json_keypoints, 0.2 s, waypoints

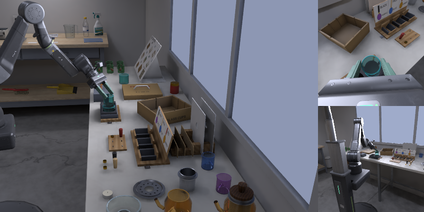R 659 2 138, 50 -50 -71, -71 -71 0, 57. Base. Camera 265 -1734 784, 34 86 -37, 93 -36 2
{"arm": {"points": [598.9, 62.0, 222.3, 686.3, 29.2, 137.5, 631.6, -25.7, 137.7]}, "base": [0.0, 0.0, 0.000]}

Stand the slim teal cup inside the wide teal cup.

{"arm": {"points": [598.8, 62.4, 218.5, 684.8, 28.1, 133.8, 632.8, -23.9, 134.0]}, "base": [-0.2, 0.2, 0.000]}
